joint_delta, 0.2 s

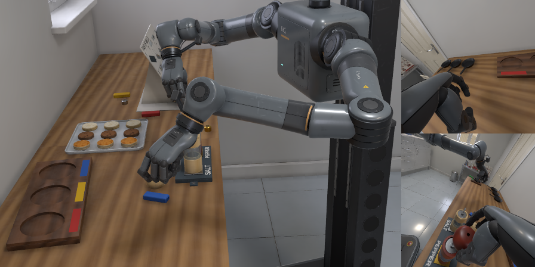R joints 34 66 -27 131 94 -71 -1, 445 -105 1048, -19 6 -98, 41 91 -2, 32, tips 17 12 124, 26 76 125, 6 45 63, -14 43 56. L joints 24 72 -25 116 46 -74 77, 600 334 1031, 8 -20 -98, -87 -50 3, 12, tips 17 -26 108, 26 -66 109, 6 -44 75, -13 -40 66. Torso joints 694. Base. Camera 751 1387 1610, -21 -89 -41, -97 25 -6

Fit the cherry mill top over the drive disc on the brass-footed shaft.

R483506498522488511510485t502514499i499486497m500500500r500500500 L500500500500500500500501t500501500i500500500m500500500r500500500 B500500500
